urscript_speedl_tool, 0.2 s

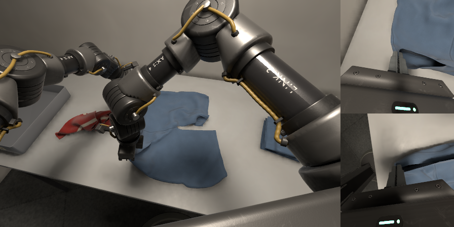R -147 554 249, -17 99 2, -2 -3 100, 2. L -167 555 592, 37 86 34, 11 32 -94, 2. Base. Head -10 52. Camera 692, 0 79 61, 100 0 0

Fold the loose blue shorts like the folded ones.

speedl(in_tool([0.087, -0.011, 0.124, 0.00, 0.05, 0.00]), a=5) # right
rq_move(255) # right
speedl(in_tool([-0.139, 0.033, 0.048, -0.03, 0.04, -0.02]), a=5) # left
rq_move(252) # left
set_base([0.000, 0.000, 0.00])
set_head([0.00, 0.00])
